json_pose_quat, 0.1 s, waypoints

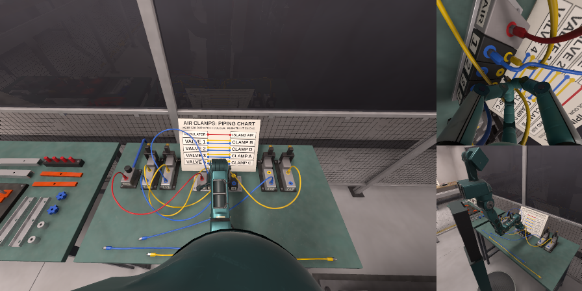R 537 117 102, 66 14 -74, 73 10 67, 0, tips 0 0 147, 10 6 150, -10 6 151. Base. Head 13 51. Camera 103 18 869, 62 14 -78, 22 -97 0
{"arm": {"position": [0.537, 0.117, 0.102], "rotation": [0.221, 0.606, 0.709, 0.287], "gripper": 0.000, "thumb": [0.000, 0.000, 0.147], "index": [0.010, 0.006, 0.150], "middle": [-0.010, 0.006, 0.151]}, "base": [0.000, 0.000, 0.000], "head": [0.225, 0.889]}

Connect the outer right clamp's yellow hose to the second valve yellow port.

{"arm": {"position": [0.537, 0.116, 0.091], "rotation": [0.218, 0.610, 0.705, 0.287], "gripper": 0.035, "thumb": [0.000, 0.021, 0.131], "index": [-0.023, -0.013, 0.120], "middle": [0.025, -0.014, 0.118]}, "head": [0.241, 0.889]}
